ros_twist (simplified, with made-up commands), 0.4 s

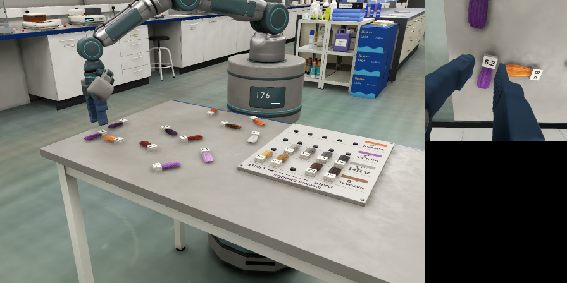R 460 -601 54, 5 6 -100, 62 78 8, 35. Base. Camera 1616 -144 478, -92 -6 -39, -6 100 0

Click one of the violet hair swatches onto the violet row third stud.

twist: {linear: {x: 0.005, y: 0.012, z: -0.084}, angular: {x: 0.00, y: 0.00, z: 0.03}}
gripper: {position: 0.035}
cmd_vel: {linear: {x: 0.000, y: 0.000}, angular: {z: 0.000}}
